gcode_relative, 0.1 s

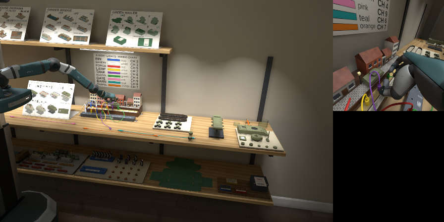R 555 630 115, -7 57 -82, 96 25 9, 13, tips 18 28 106, 17 69 108, 6 44 74. Base. Camera 1301 -1373 822, -12 93 -35, 99 15 4

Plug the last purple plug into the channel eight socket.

G91 G1 X-9.8 Y-12.9 Z17.4 A0.0 B0.0 C0.0 S11.9
M100 (index) 0.6 -1.0 0.0
